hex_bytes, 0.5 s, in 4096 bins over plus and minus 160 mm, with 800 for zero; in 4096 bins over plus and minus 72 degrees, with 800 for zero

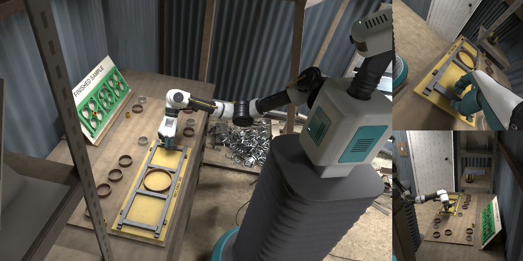R -40 907 917, 0 100 -2, -19 -2 -98, 21, tips 15 30 125, 24 65 125, 6 65 125, -10 43 56, -22 42 51. Base. Camera 959, 6 66 75, 100 -9 0

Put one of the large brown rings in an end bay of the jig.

7F980663D800800800C447FF7EB80C8008138018008008008047E48458047DF857800800800
